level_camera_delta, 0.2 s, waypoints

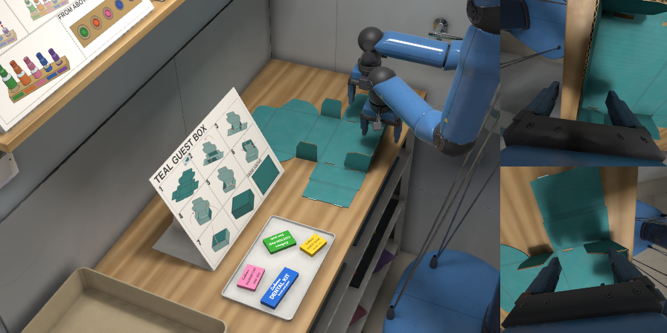R 292 1223 1672, 1 100 0, 90 0 -44, 88. L 319 1246 1546, 9 98 18, -90 0 44, 88. Base. Camera 1309, -4 66 75, 100 6 0

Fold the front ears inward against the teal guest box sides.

R499502501500500501499 L500522500500500500500 B500500500
